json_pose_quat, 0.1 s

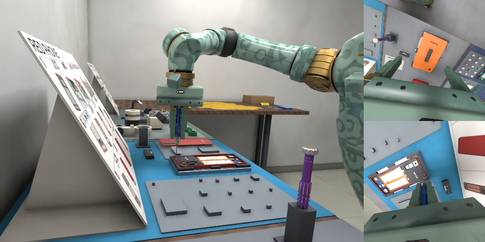R 559 -306 76, 1 0 -100, 95 -32 0, 13. L 535 224 234, 0 0 -100, 0 100 0, 110. Base. Camera 807 268 221, -40 -90 -18, -91 40 5
{"right": {"position": [0.559, -0.306, 0.076], "rotation": [0.001, 0.813, 0.582, 0.002], "gripper": 0.013}, "left": {"position": [0.535, 0.224, 0.234], "rotation": [0.001, 0.001, -1.000, 0.000], "gripper": 0.110}, "base": [0.000, 0.000, 0.000]}

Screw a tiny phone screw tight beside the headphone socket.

{"right": {"position": [0.558, -0.306, 0.073], "rotation": [0.000, 0.936, 0.352, 0.000], "gripper": 0.000}, "left": {"rotation": [0.001, 0.000, -1.000, 0.000]}}
